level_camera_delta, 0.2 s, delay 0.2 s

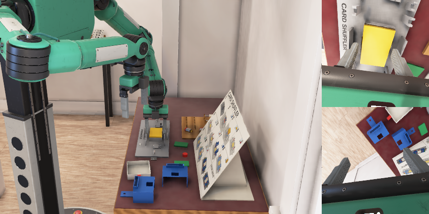R -83 550 1223, 0 100 0, 46 0 89, 110. L -20 859 1655, 0 100 0, 100 0 -3, 68. Base. Camera 902, 0 41 91, 100 0 0

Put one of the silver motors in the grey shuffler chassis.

R500500500 L514473505500506500500 B500500500
